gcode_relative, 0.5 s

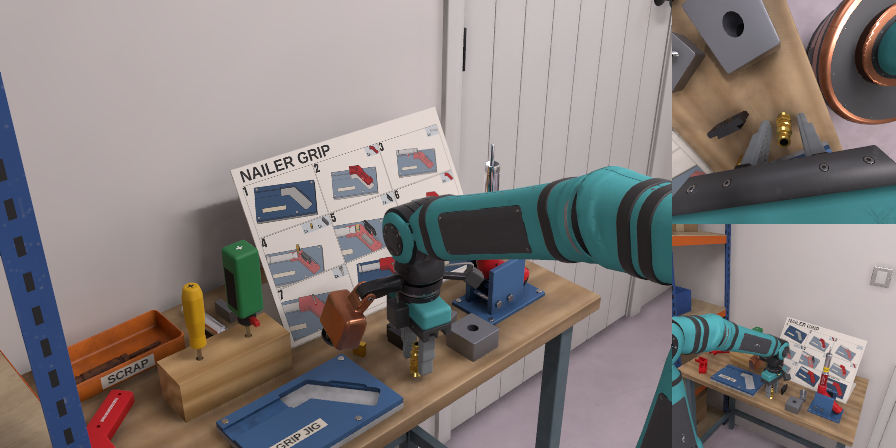R 273 352 790, 0 0 -100, -58 -81 0, 36. Base. Camera -683 -73 1615, 75 44 -49, 48 -87 -4

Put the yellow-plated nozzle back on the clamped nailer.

G91 G1 X-0.1 Y-0.1 Z1.9 A0.0 B0.1 C-0.5 S0.0
